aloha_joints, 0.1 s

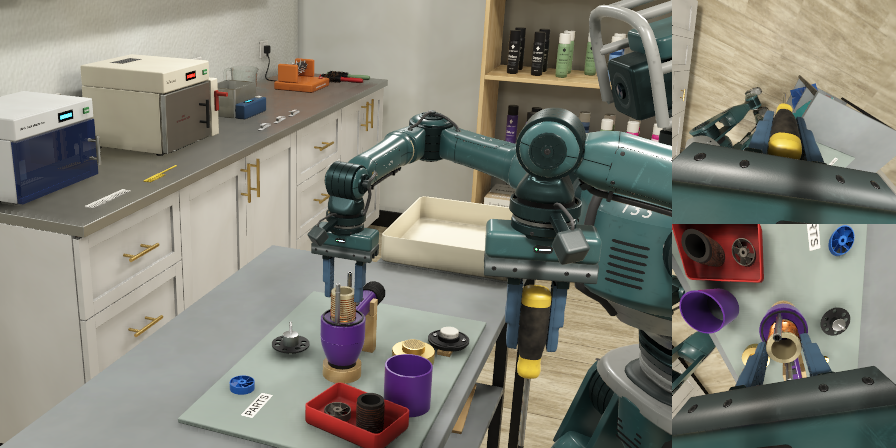R joints 101 69 -103 111 -88 86 -9, 416 -331 996, 0 0 -100, 77 -64 1, 45. L joints 141 52 -119 95 -60 101 100, 428 298 1215, 0 1 -100, 88 -47 0, 29. Torso joints 429. Base. Camera 890 998 1622, -31 -89 -33, -95 32 2
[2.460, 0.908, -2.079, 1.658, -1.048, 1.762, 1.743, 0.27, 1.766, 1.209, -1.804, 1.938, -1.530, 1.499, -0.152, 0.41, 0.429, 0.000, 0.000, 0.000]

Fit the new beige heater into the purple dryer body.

[2.460, 0.908, -2.078, 1.658, -1.048, 1.762, 1.743, 0.01, 1.758, 1.210, -1.807, 1.939, -1.537, 1.490, -0.152, 0.32, 0.429, 0.000, 0.000, 0.000]
